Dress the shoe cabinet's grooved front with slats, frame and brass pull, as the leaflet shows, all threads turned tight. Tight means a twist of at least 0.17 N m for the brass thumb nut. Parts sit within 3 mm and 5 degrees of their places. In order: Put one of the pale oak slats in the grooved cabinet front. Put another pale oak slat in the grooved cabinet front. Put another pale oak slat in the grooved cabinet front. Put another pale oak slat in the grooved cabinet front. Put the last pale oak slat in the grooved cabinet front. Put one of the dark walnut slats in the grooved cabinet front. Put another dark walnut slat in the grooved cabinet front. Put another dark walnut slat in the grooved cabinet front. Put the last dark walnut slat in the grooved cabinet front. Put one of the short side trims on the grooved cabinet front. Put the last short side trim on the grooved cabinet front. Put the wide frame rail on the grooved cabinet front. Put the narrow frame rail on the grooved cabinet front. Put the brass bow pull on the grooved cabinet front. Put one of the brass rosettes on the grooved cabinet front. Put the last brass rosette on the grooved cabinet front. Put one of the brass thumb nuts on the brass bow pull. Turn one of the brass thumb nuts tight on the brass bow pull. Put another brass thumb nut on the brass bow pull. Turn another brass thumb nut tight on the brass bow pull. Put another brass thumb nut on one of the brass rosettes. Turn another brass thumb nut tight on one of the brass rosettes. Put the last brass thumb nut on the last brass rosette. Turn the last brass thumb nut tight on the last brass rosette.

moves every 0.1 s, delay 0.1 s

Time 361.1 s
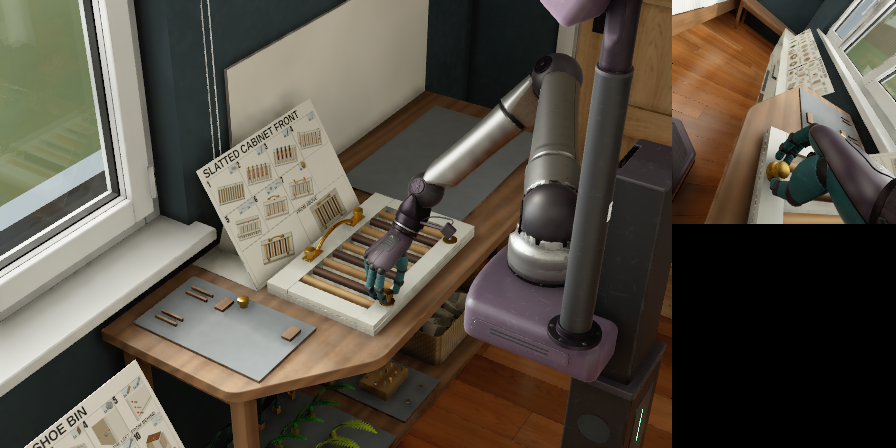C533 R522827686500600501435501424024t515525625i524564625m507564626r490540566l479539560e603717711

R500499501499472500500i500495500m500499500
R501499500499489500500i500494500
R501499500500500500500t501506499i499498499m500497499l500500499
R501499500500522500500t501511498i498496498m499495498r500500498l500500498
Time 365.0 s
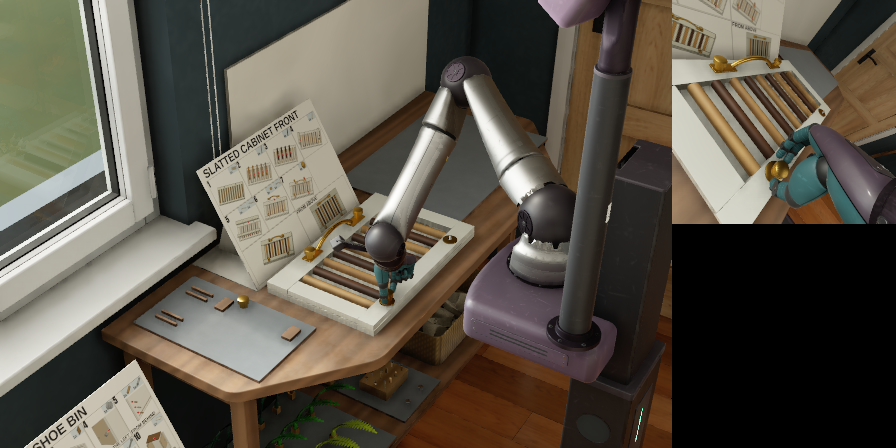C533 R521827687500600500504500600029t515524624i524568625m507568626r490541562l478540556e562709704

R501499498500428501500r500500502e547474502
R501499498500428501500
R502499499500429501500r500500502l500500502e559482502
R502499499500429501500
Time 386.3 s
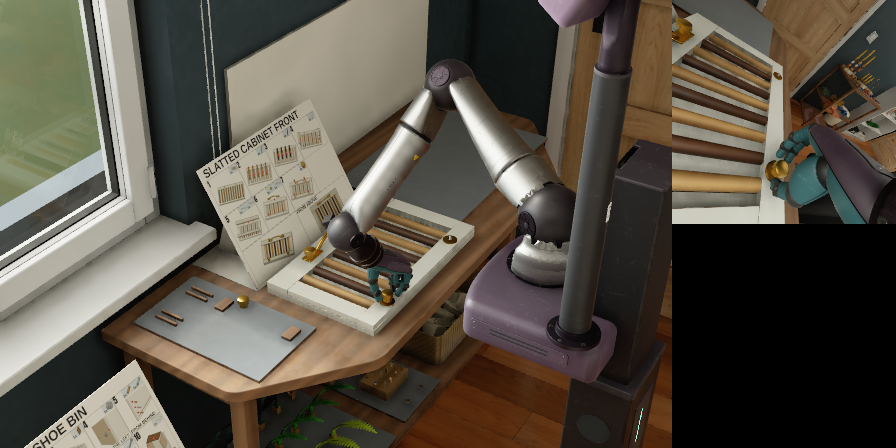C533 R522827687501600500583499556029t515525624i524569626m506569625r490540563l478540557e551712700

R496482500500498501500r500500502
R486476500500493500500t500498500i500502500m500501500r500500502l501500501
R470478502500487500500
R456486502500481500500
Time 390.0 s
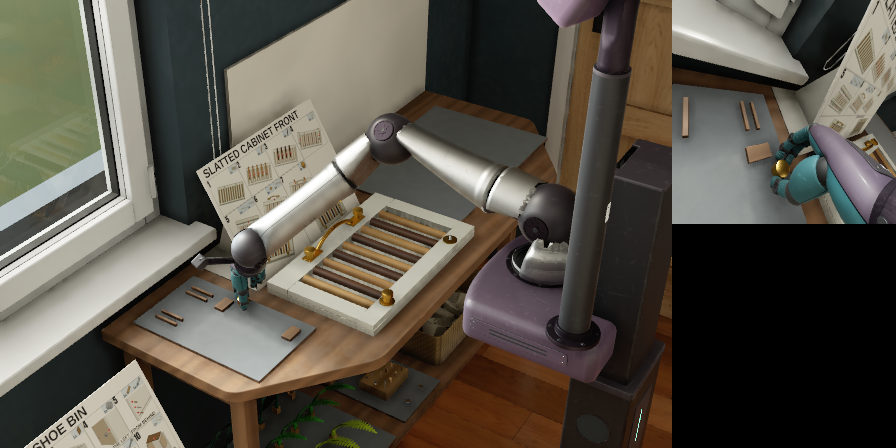C533 R444834691500600499481501598022t515528624i524565626m506565625r490540566l479539559e522731682

Rt500500499i500498500m500499500
Rt500506498i499497498m500498498r500500499
Rt501512497i499495498m500496498r500500497l500500497
R501497500t501516496i499493498m500494497
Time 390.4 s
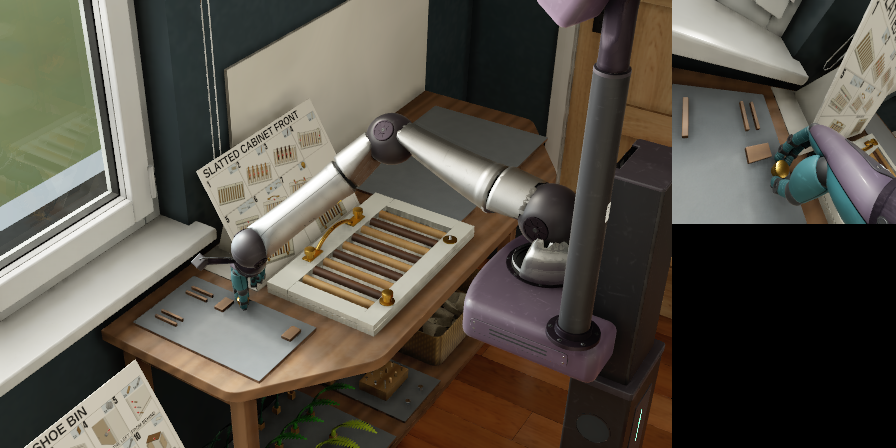C533 R444834691500600499481501598020t515528624i524562625m506563625r490540566l479539559e522732682

R501488500t502514496r500500497
R503477501500499500500t501514496i498492497m500492497r500500497l501501498
R511466505500495500500l501501498
R521461510500491500500t501509498i499494498m500494498r500500497l501501498
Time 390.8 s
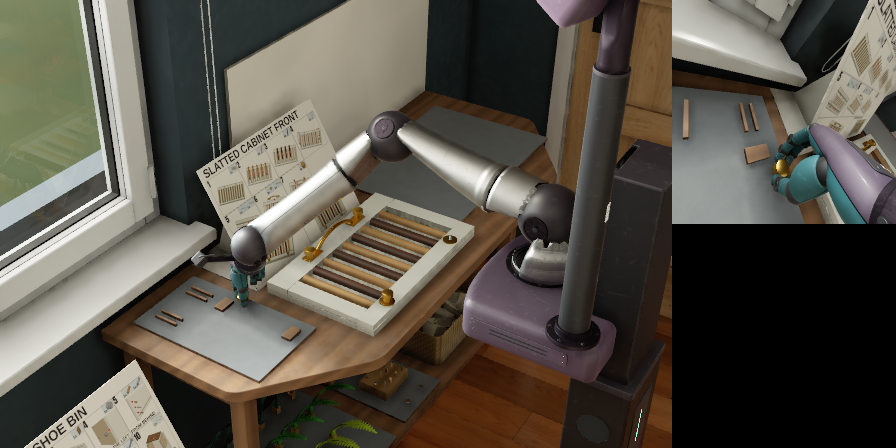C533 R444830691500600500480500598018t515530624i524562625m506563625r490540562l479540556e524727683

R534469516500485501500r500500497l500500498
R543482520500481500500t501510497l500500498
R550494523500478500500t502512497r500501497l500500498
R552499523500477500500t502514496i498493498m499493498l500501498e551476529
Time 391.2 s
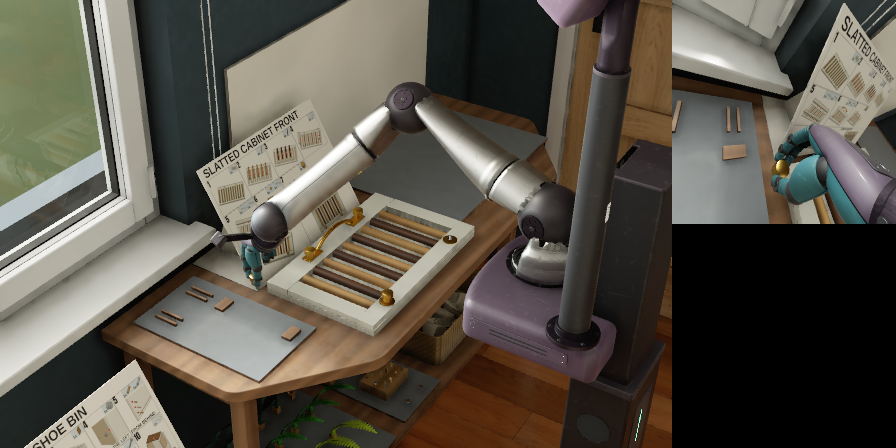C533 R457821697500600500461500592018t515529624i524562625m506563625r490540558l479541553e537714692

R553500523499476500500t502515496e553479527
R552499523499476500500r499501499l500501499e554481524
R552499523499476500500t501513496m500494497e554482520
R552499523500477500500t501514496m500493497r500502499e554484517
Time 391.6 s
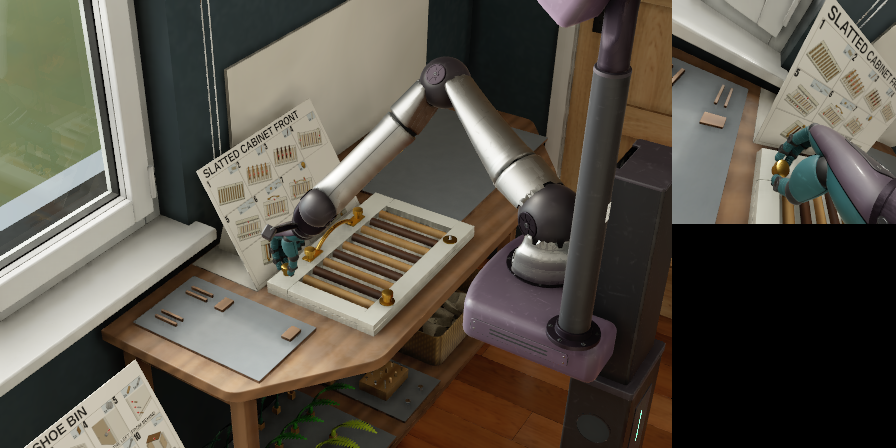C533 R472821704500600500440500580017t515530624i524562625m506563626r490541557l478542552e555707700

R552500523500477500500t501512497i499493498m500494498l500500499e554487514
R552499523500477500500t501510497i499494498m500495498
R552500523500477500500
R552500523500477500500
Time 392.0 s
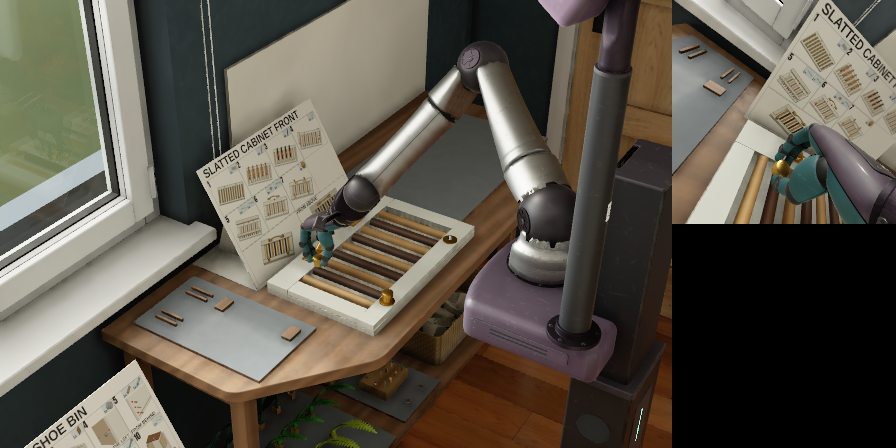C533 R489821712500600500421500561018t515530624i524562625m506563625r490543556l478542551e573703704

R552500522499477500500t501512497m500494498
R551500523499476500500t501511497i499495499m500495498
R551499523500476500500
R552499523500477500500t501512497i499494498
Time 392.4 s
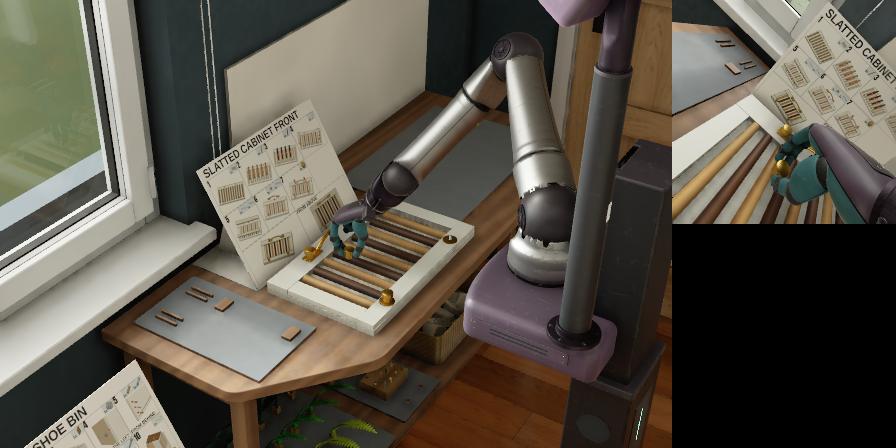C533 R506821720500600500407500537018t515529624i524562626m506563625r490543556l478542551e588700705

R552499523500477500500t501513497i499493498m500494498
R552500523499477500500t501515496m500493497e529499498
R551500523500477500500e525501498
R551500522500477500500t501514496e522504499
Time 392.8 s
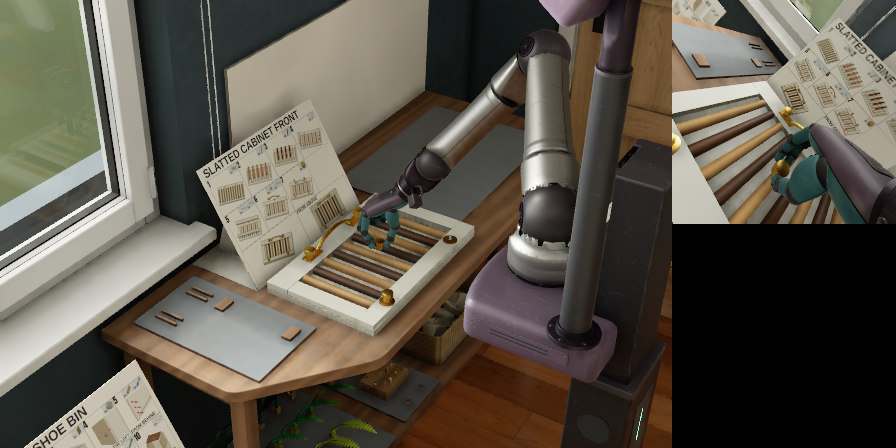C533 R523821728500600500401500511018t515530624i524562626m506563625r490543556l478542551e599699704

R551499522500477500500e521506500
R552499522499476500500e519508501
R552499522499476500500e517511503
R551500522499477500500e515514504
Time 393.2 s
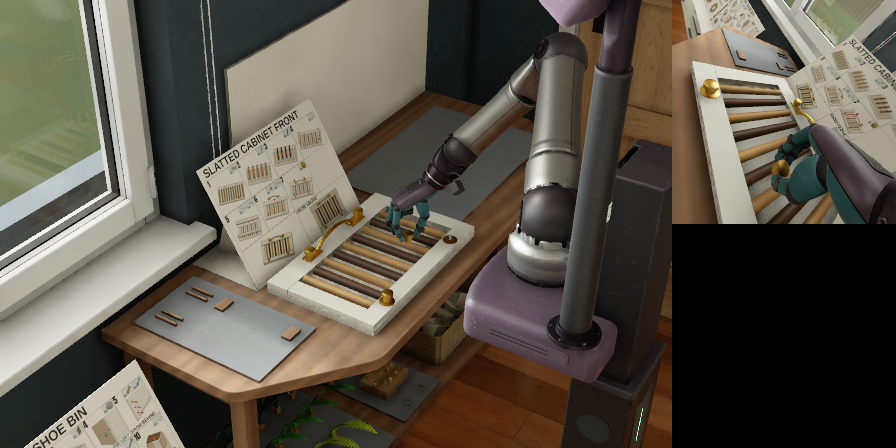C533 R542821737500600500402500480017t515530624i524562626m506563625r490543556l478542551e606702704

R550499522500477500500e513515504
R547501521500479500500e510516505
R537505516500483500500
R526510510500488500500
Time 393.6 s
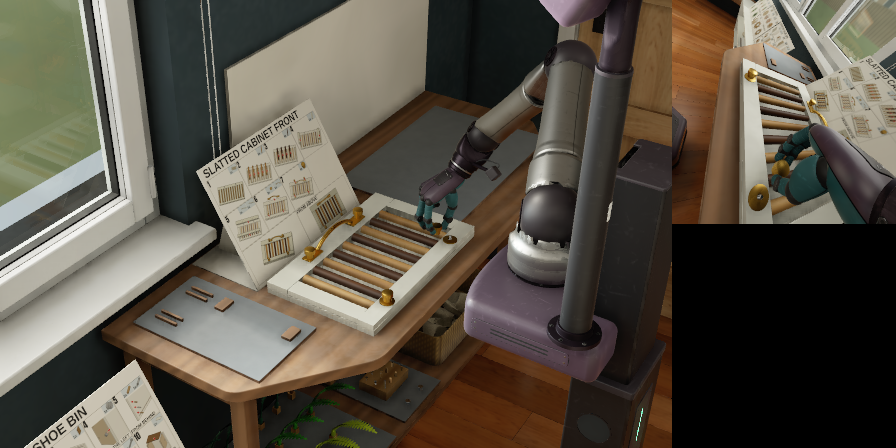C533 R556821743499600500409499459017t515530624i524562626m506563625r490543556l478542551e610707706

R514509505
R506505501
hold
hold
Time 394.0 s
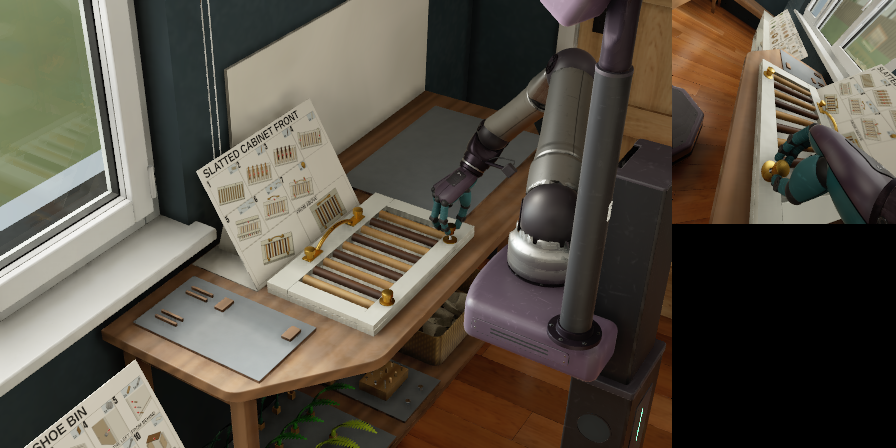C533 R561824745499600500412499452017t515530624i524562626m506563625r490543556l478542551e611710707

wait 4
R499499498
hold
hold
hold
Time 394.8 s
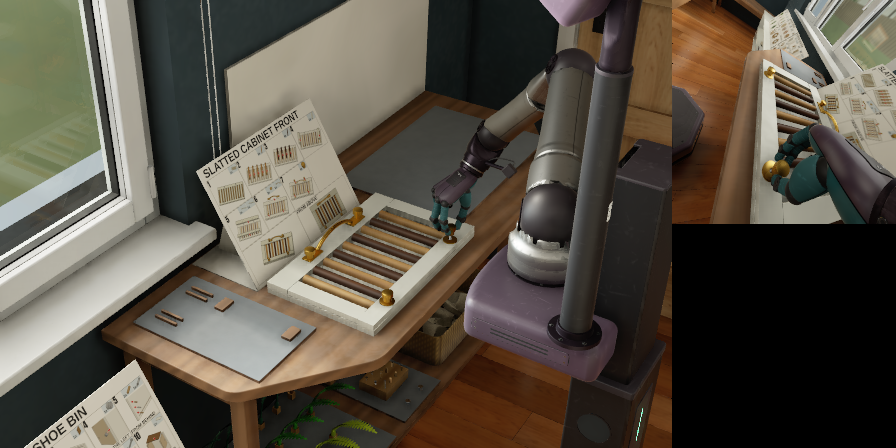C533 R561824745500600500412499452017t515530624i524562626m506563625r490543556l478542551e610710707

R501500497
R501502496
R502504496
R501505497
R501504498
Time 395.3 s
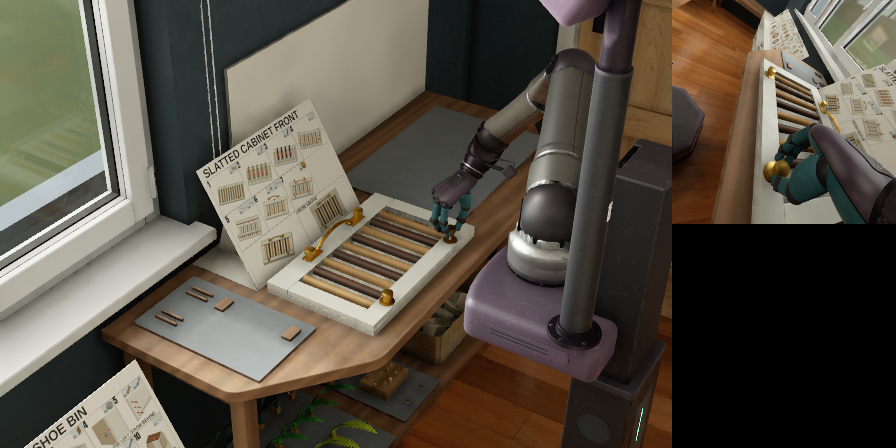C533 R561825745500600500412499452017t515530624i524562626m506563625r490543556l478542551e611711707

R500502499
hold
hold
hold
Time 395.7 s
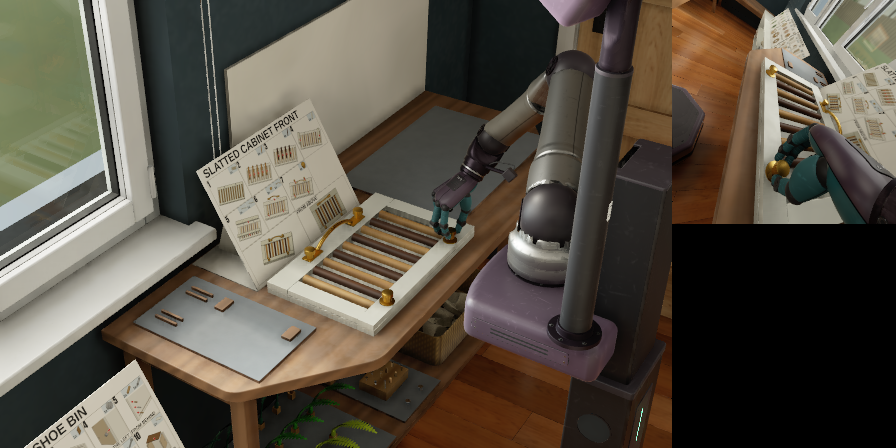C533 R561827745500600500412499452017t515530624i524562626m506563625r490543556l478542551e611711707

R500498498500503499500
R500498498500509499500
R500498498501528499500
R500498498501548500500
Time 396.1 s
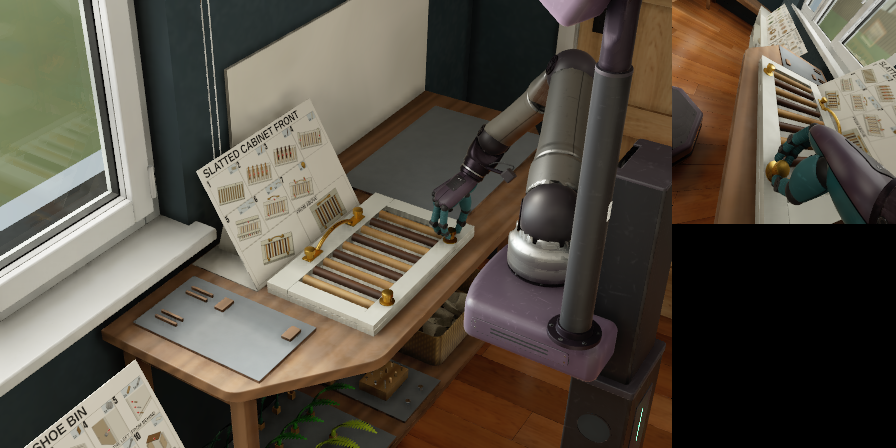C533 R561827745501600500408500461017t514530624i524561625m506563625r490543556l478542551e612709706

R500498498501563500500
R499498499501569501500
R499499499501571501500t503513496m500494498
R500499499500572500500
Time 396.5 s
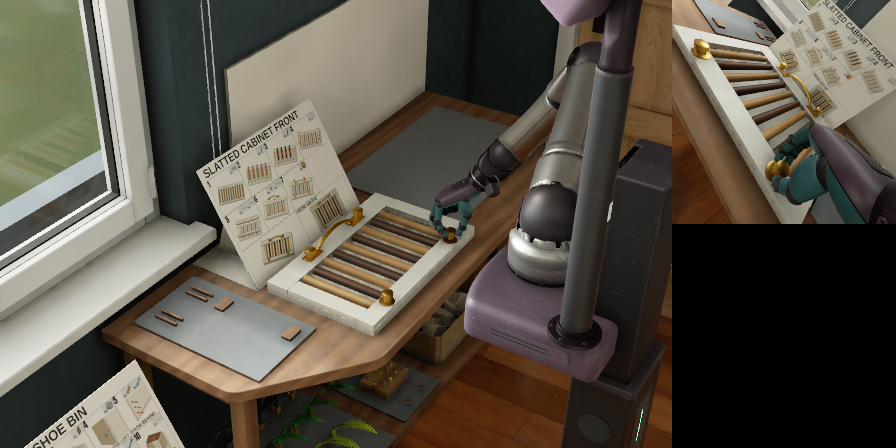C533 R561827745500600500410500544018t514529624i524561625m506562625r490543556l478542551e622704700

R500499498500571500500
R500499498500570500500e537541497
R500498498500570500500e520546507
R500498498500571500500
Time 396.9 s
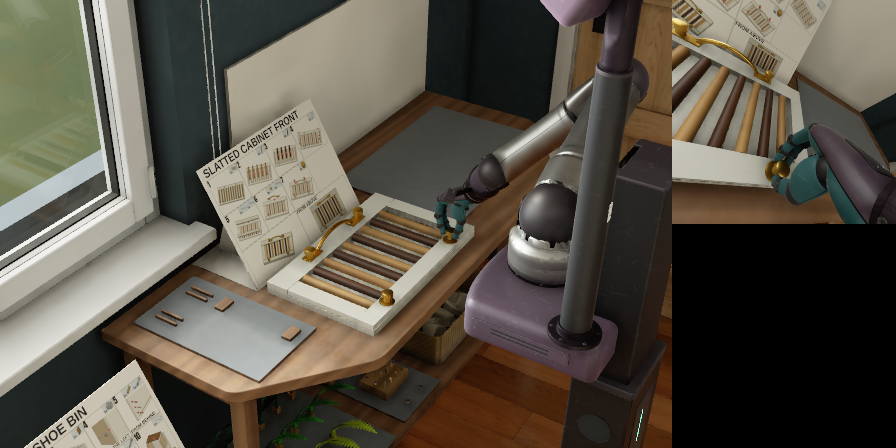C533 R561827745500600499460500592017t514530624i524561626m506563625r490543556l478542551e634714698

R500498498501571499500e476537525
R499499498501571499500
R499499499501572499500e455533528
R500499499500572499500
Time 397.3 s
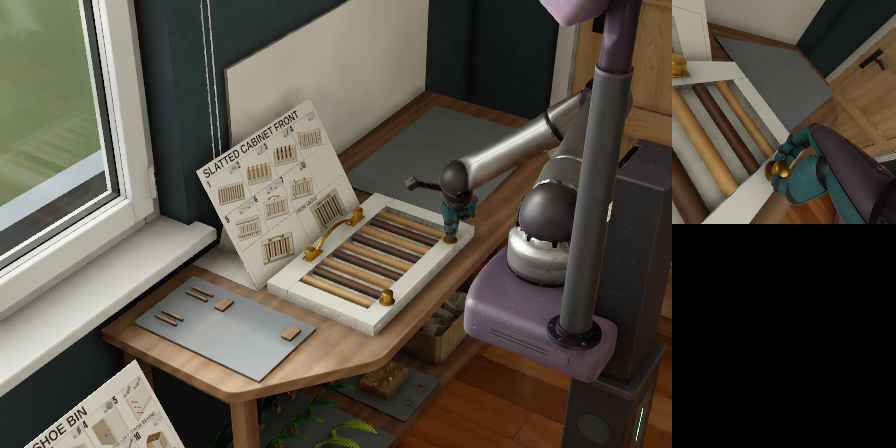C533 R561827745499600500549500587018t515530624i524562626m506563626r490543556l478542551e625725706

R500499499500572499500e457533520
R500498499500572499500
R500499498500572499500
R500499498499569499500t501510497i499495498m500495498e461511510
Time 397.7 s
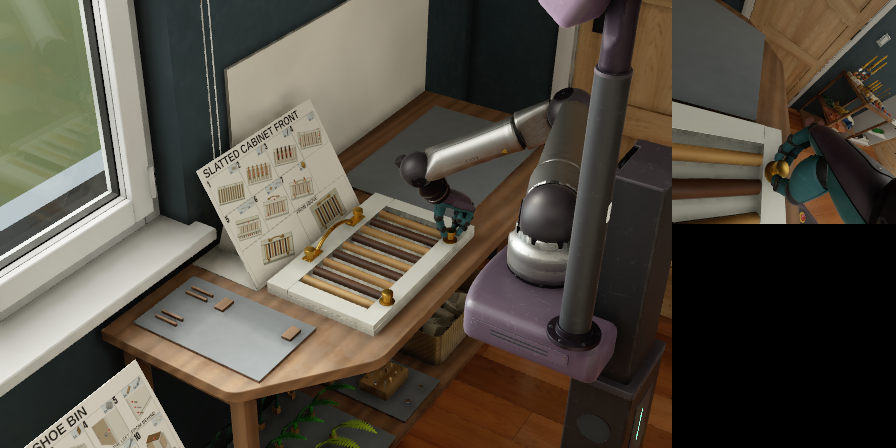C533 R561827745500600501595500532018t515530624i524562626m506563625r490543556l478542551e612736712

R500499498499550499500t500504499i499498499m500498499e470497506
Rt500499500i500501500m500501500
R500498498t500497500i500503500m500503500
R500498498500498501500t500495500i500505500m500505500
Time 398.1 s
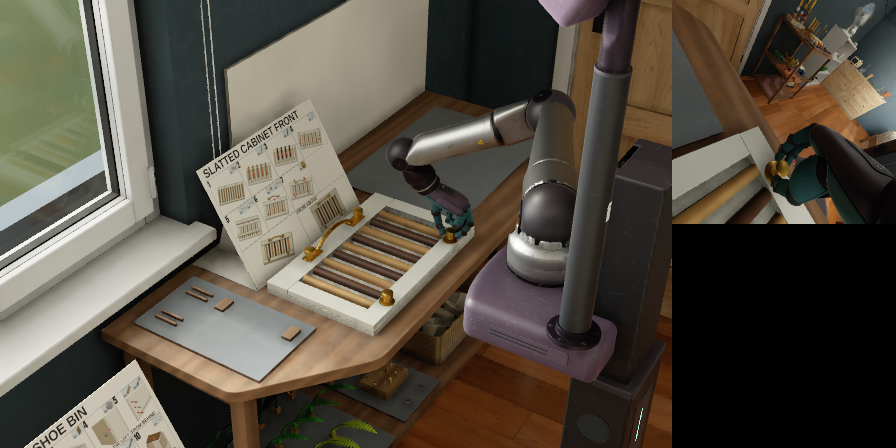C533 R561827745501600500599499489021t516528624i524564626m506564626r490543556l478542551e604735714

R500498498500478501500
R500499499500455500500t500499500i500505500r500500501l500500501
R501499499500438500500i500502500r500500503l500499504e519472493
R501499499500431500500r500499503l501497504
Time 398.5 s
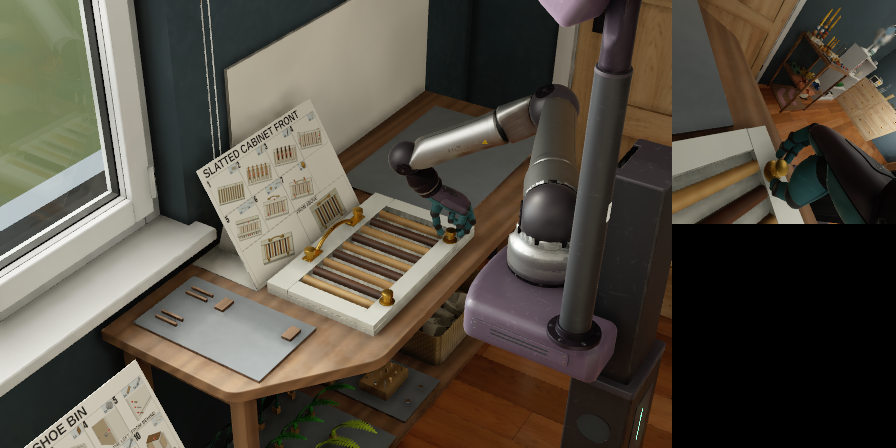C533 R561827745500600500596500528029t515525624i524569626m506568626r490543557l478541552e607730713

R501499498500429500500r500498507l500499504e533470486
R500499498500429500500r500499504
R500499498500429500500r499500504l500500502e542472479
R500498498500428501500r500500502
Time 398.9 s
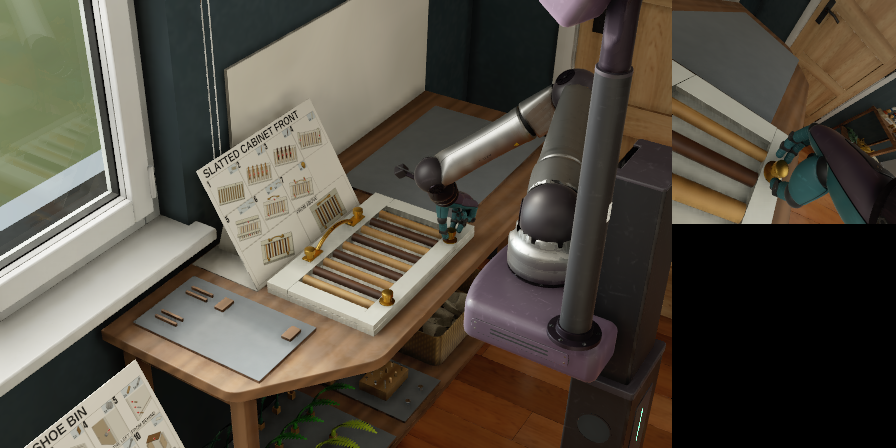C533 R561827745501600499545500589028t516525624i524569625m506569626r490541563l478540556e618719708

R500499498500428501500r500500502l501500502e543475473
R500499498500428501500r500500502
R501499498501429501500r500500502l500500502
R501498498501429501500i499500500r500499501
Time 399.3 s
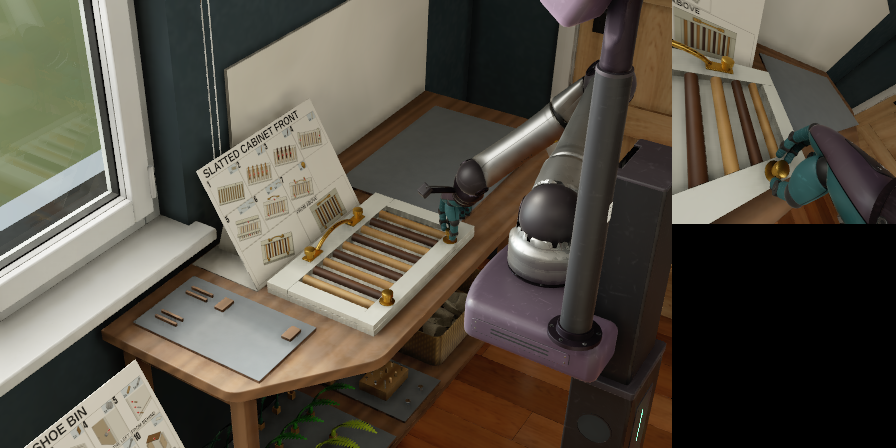C533 R560827745501600499465501594028t516525624i524569625m506569626r490541565l479540558e629710700

R502499499500429501500r500499501
R501498499500428501500
R501498500499428501500l501500501e473497512
R501499499499428500500t499504500i500495500m500495500
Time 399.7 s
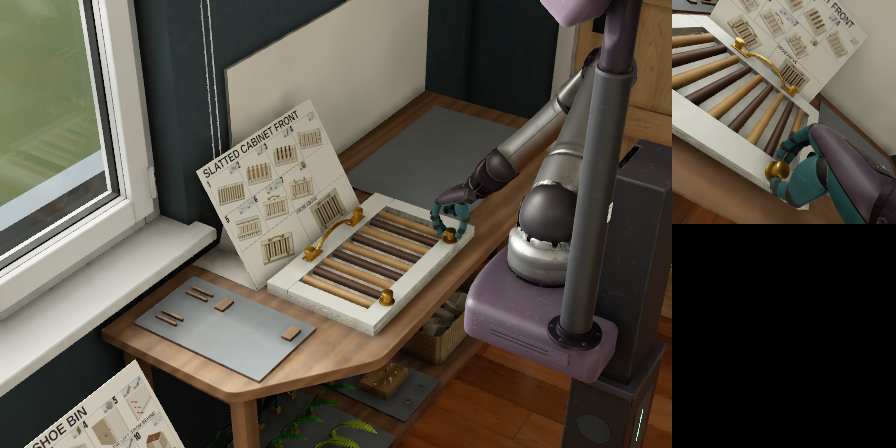C533 R561826744500600501404500528028t516525624i523569625m506568626r490540566l479540559e624704699

R502499500499429500500
R501499500499431500500i500495500m500494500
R502499501499449500500t500499500i500494500m500494500
R500499500499470500500i500495500m500497500
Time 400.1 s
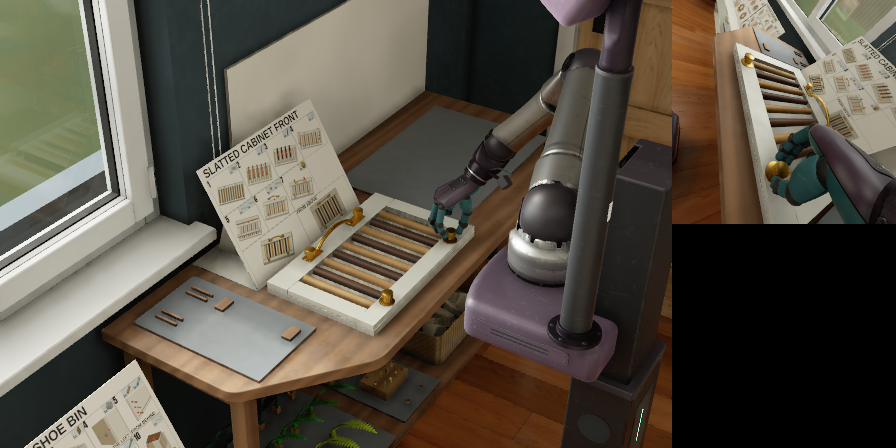C533 R561826744500600500408500462021t515527624i523563626m506563626r490540566l479540560e615711706

R500499500499488500500i500494500m500500499
R501499499500498500500t500505499i500498499m500497498
R500500500500519500500t500510498i499497498m500495498r500500497l500500498
R500500500500543500500t501514497i499495497m500492497
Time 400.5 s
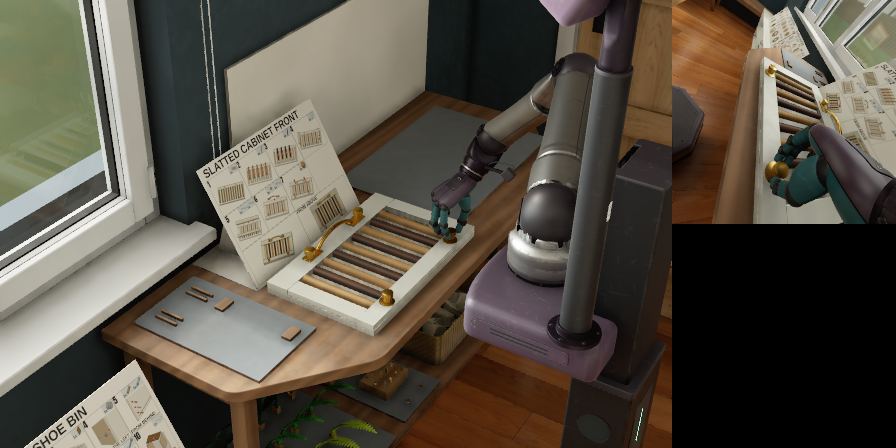C533 R561827744500600500410500456019t515527624i524561626m506562625r490540566l479540559e614712706

R500499500500562500500t501511498i499495498m500494498r500500497l501500497
R500498499501570500500t501509498i499496499m500495498r500500497
R500499499501572500500r500500497l501500498
R501499499501572500500t501511497i499495499m499494498r500500497l500500498
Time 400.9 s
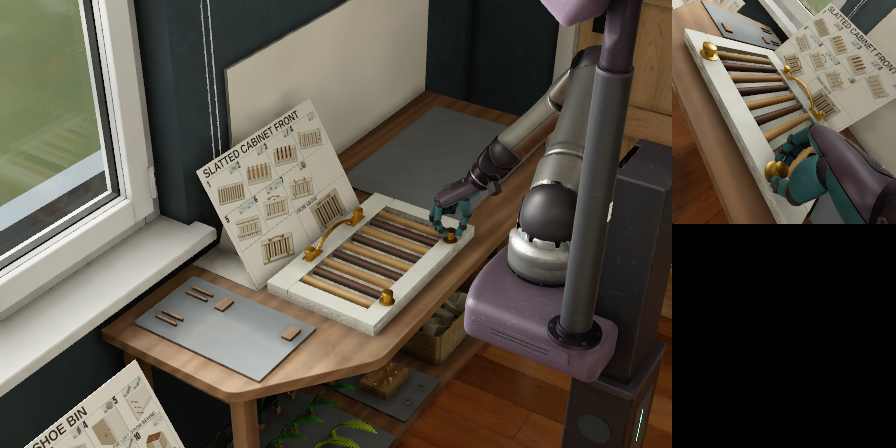C533 R561827745500600500404500529018t515528624i523561625m507562625r490540562l479540556e623705700

R501499499500572500500t501512497r500500497l500500498e530512490
R501499498500572500500m500493497l500500498
R501499498500572499500t501513497i499495498r500501497l500501498
R501499498500573499500t501512497m500493497l500501498e491533518
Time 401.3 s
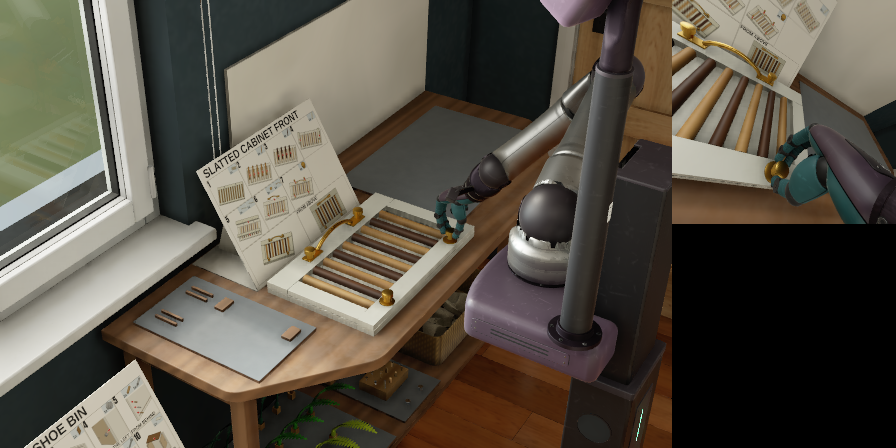C533 R561826745500600499467501594018t515529624i524561625m507562626r490540558l479540553e631710698

R501499498501573499500i499494498l500501498
R500499498501573499500e464530527
R500499498501572499500i499493498r499501499l500501499
R500499498500572499500e456534524
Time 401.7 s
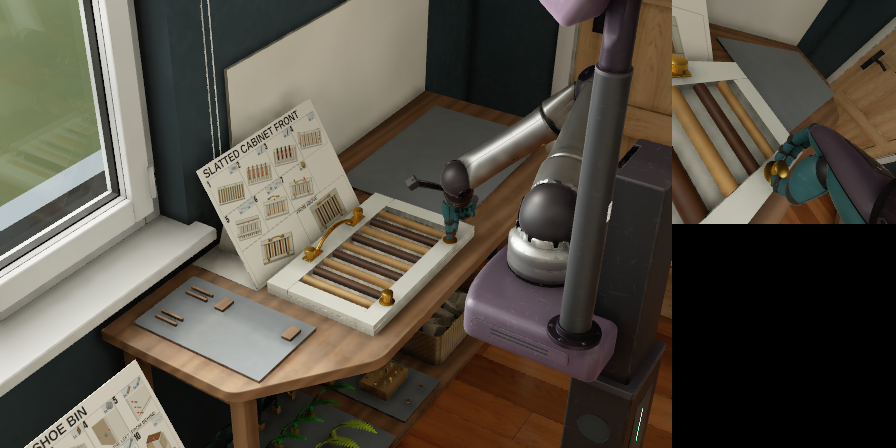C533 R561827745499600500549500587018t516529624i524561625m506562625r490541557l478541552e622720707

R500499498500572499500
R500499498500572499500t500510497i499494498r500501499
R500499497500572499500t501511497e469533512
R500499497499569499500r500502499
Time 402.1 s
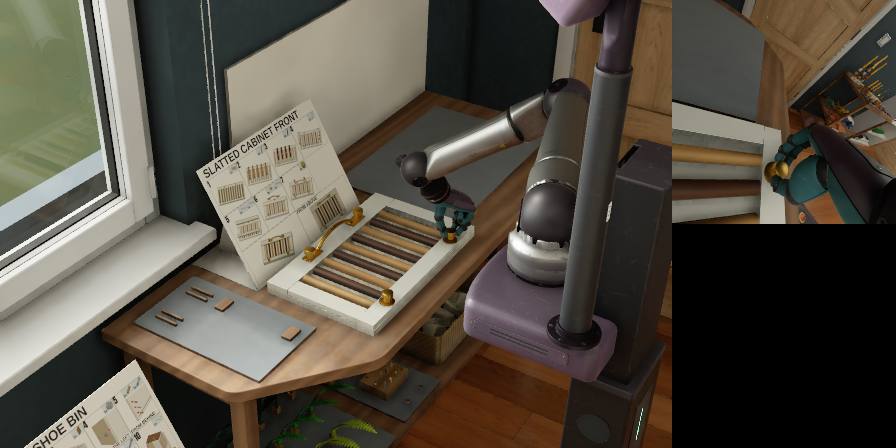C533 R561827745500600501595500532018t515529624i524561625m506562625r490542556l478542551e609731712

R499499497499551499500e482519505
hold
R499499498500510500500
hold
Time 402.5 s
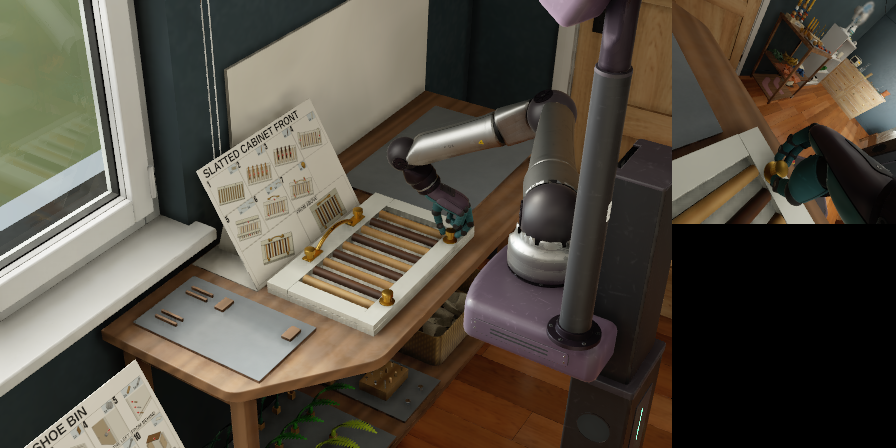C533 R561827745501600500599499487018t516529624i524561625m506562625r490543556l478542551e605736714

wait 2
Rt499506498i499497499m500496498
R499499498500498500500t500501500i500499500m500499500
R499499498500497500500t500498500i500502500m500502500
R499499498500492500500t500496500i500504500m500504500
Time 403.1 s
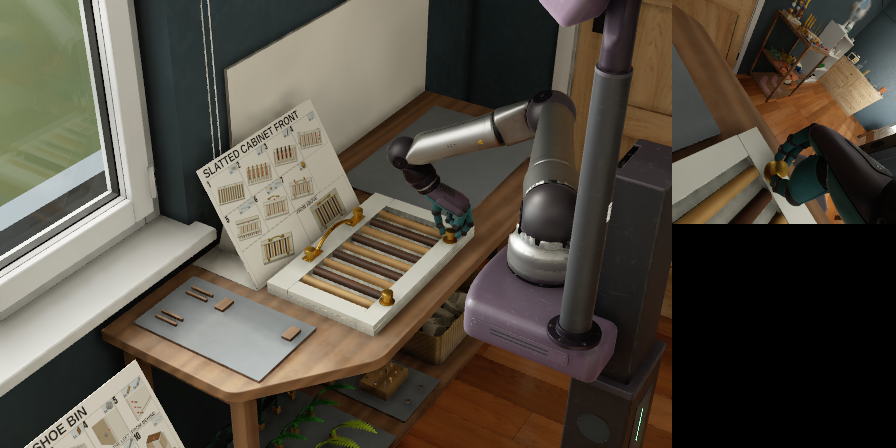C533 R561827745501600500599499487019t517528624i525562626m506563626r490543556l478542551e604736714

R500499499500474501500t500495500i500504500m500504500
R500499499500453501500t500497500m500503500
R501499499500437500500t500499500e520473493
R501499499500430500500t499501500i499502500m500502500r500500503l500500502
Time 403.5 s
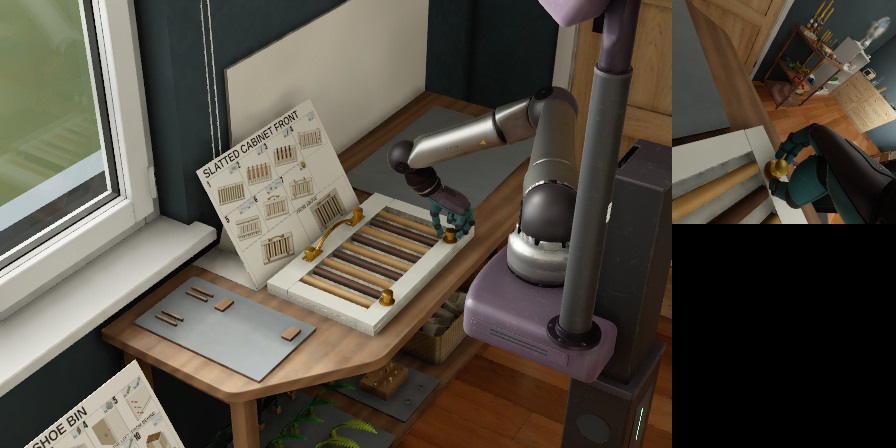C533 R561827745500600500596500530028t516524624i525566626m506567626r490543556l478542551e607730713

R500499499500429500500r500498506l501498505
R500499498500429500500r500498504l500499503e538469482
R500499498500428500500r500498505l501498505
R500499498500428501500r500499504l500499504e544475475
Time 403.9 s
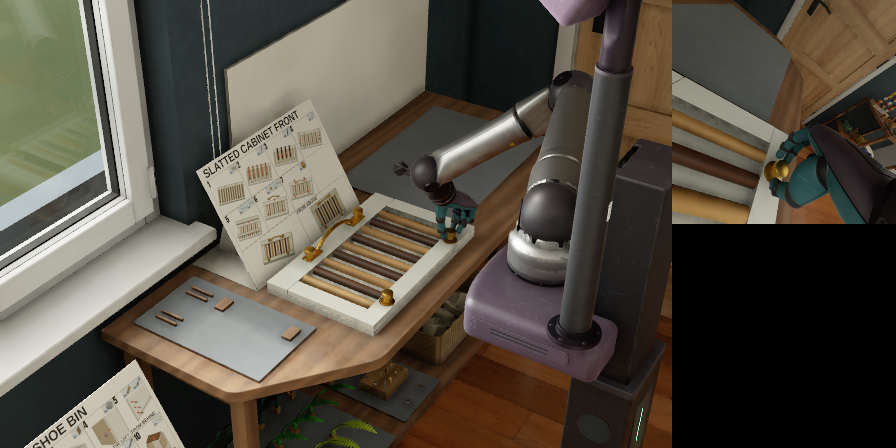C533 R561827745501600499553500585029t516525624i524568626m506568626r490541561l478540555e619720707

R501499498500428501500r500499505l501499503
R501499497500428501500r500500502l500500502e537475473
R501499498501428501500r500500502
R501499498501428501500
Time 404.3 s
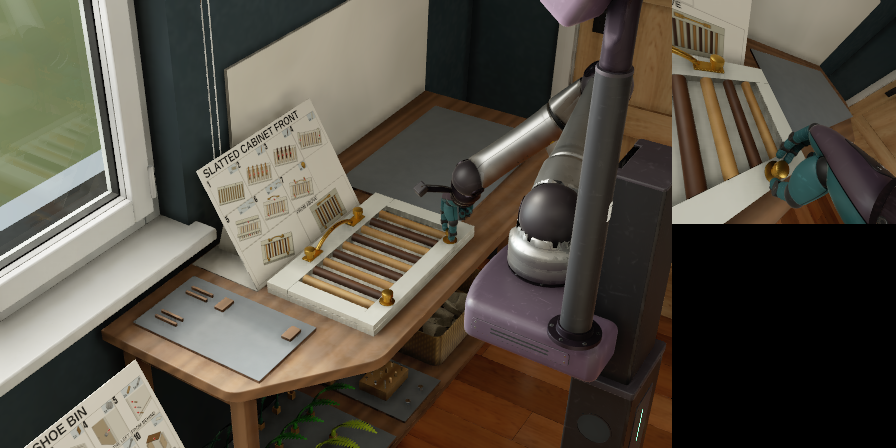C533 R560827744501600499463501593029t516525624i524568626m506569626r490540565l478539559e630711699

R501498499500429501500
R501498499500429501500
R501498500499429501500
R502499499499428500500t499504500i500494499m500494499e472510517
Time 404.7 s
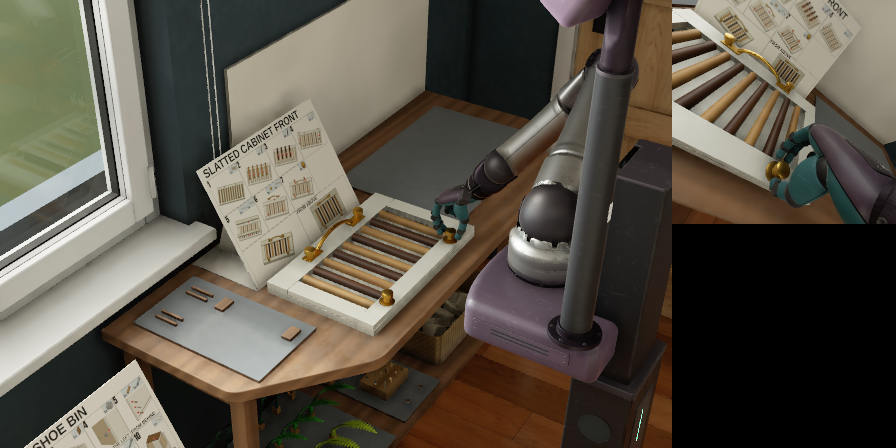C533 R560827744501600501411500545029t516525624i524568626m506569626r490540566l478539559e624704699

R502499499499428500500
R502499499499432500500t499505500i500494500m500494500
R502499500499451500500t500499500i500496500m500496500
R501499500499472500500i500496500m500501500
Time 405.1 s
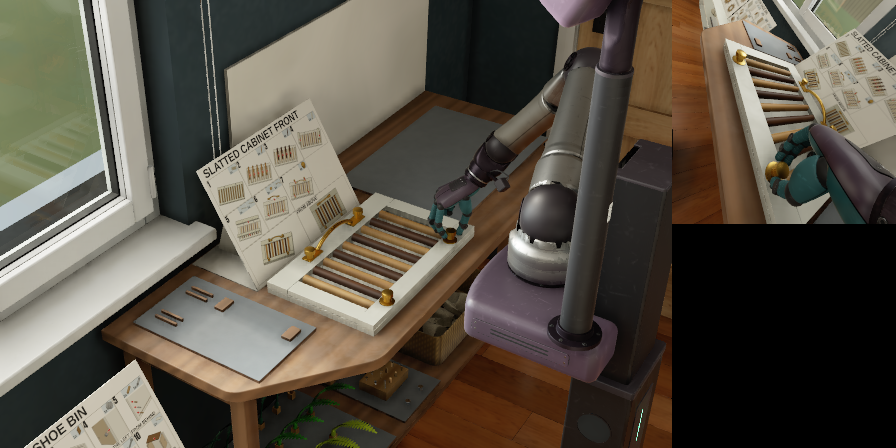C533 R561827744500600501406500467021t515527625i524562625m506563625r490540566l478539559e615711706

Rm500501500
R500499500500499500500t500507499m500497499r500500499
R500499500500521500500t500511498i499497499m500494499r500500497l501500497
R500499500500545500500m500495498
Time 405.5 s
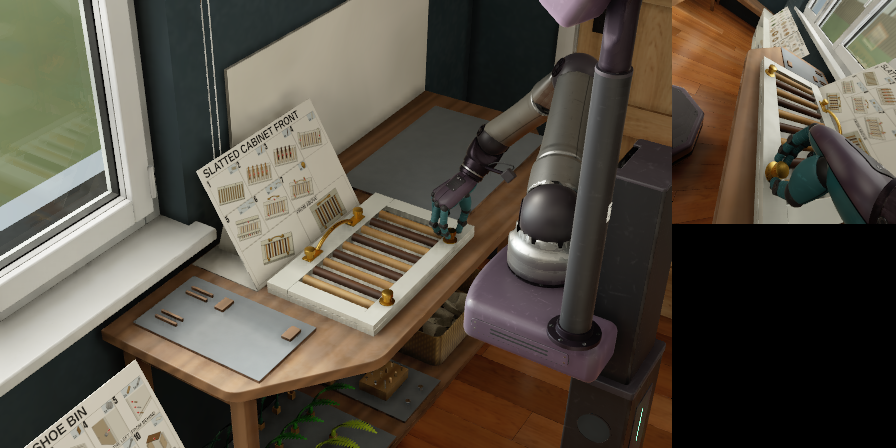C533 R561827744500600500411500454020t515527624i524561626m507563625r490540566l478539559e614712706

R500499499500563500500i499496498r500500497
R500499499501571500500m499496498r500500497l501500498
R500499499501572500500t501510498l501500498
R501499499501572500500t501512497i499496499m499495498r500500497l500500498
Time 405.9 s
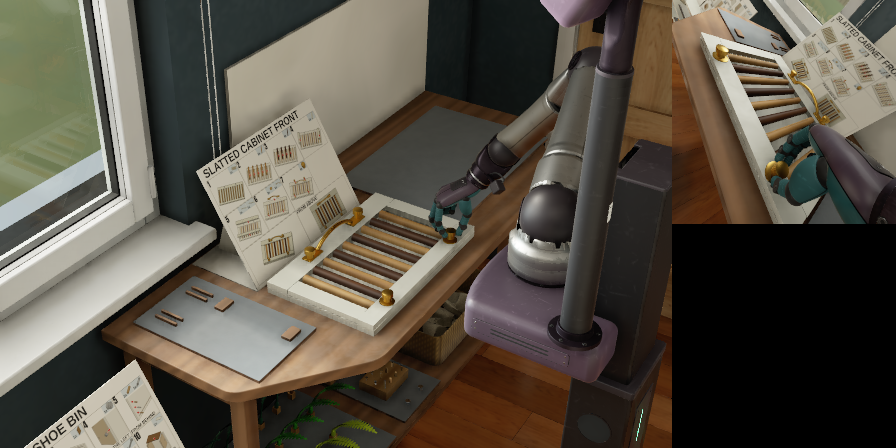C533 R560827745500600500405500531018t515528624i524560625m506562625r490540562l479539556e623705700

R501499499500572500500t502513497i499495499m500494498r500500497l500500498e530514491
R501499499500572500500l500500498
R501499498500572499500r500501497l500501498e511534509
R501499498500573499500i499494498l500501498
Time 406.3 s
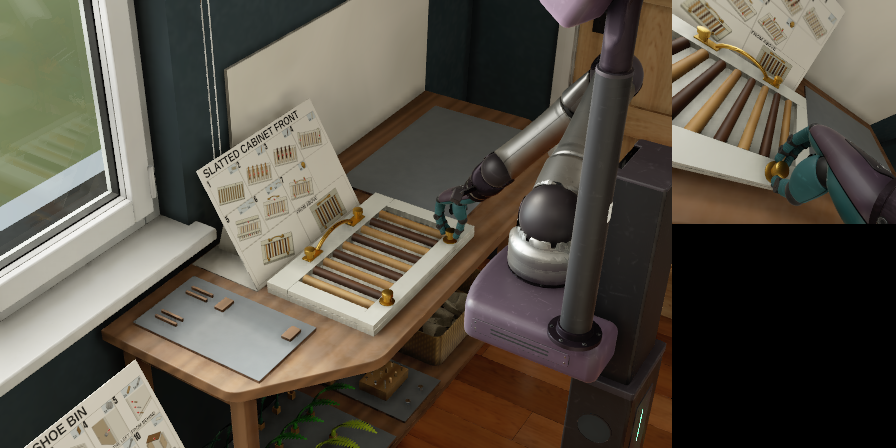C533 R561827745500600499450500587018t515529624i524561625m506562625r490540559l479540553e631711699

R501499498501573499500e474532525
R500500498501573499500
R500500498501572499500t500511497m500493497r499501499l500501499e456531527
R500499498500572499500
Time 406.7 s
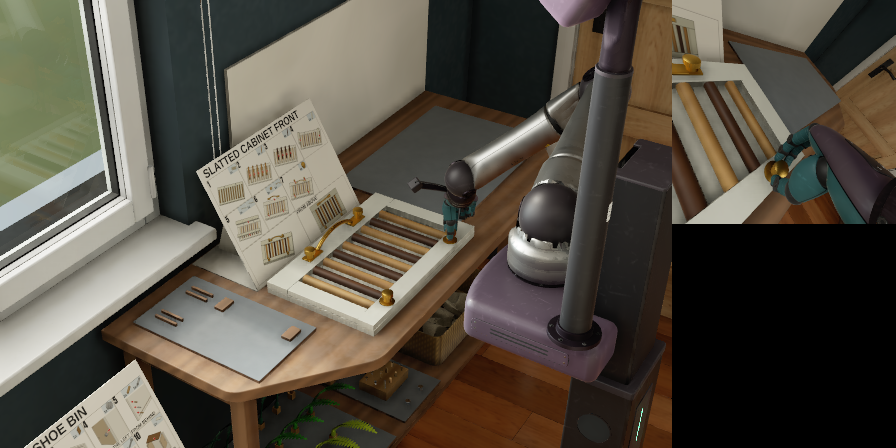C533 R561827745499600500531500595018t516529624i524561625m506563626r490541557l479541552e621721707

R500499498500572499500e458534520
R500499498499572499500r500502499
R500499497500572499500e469536512
R500499497499568499500t500509497i499495498m499495498r500501500e472529509
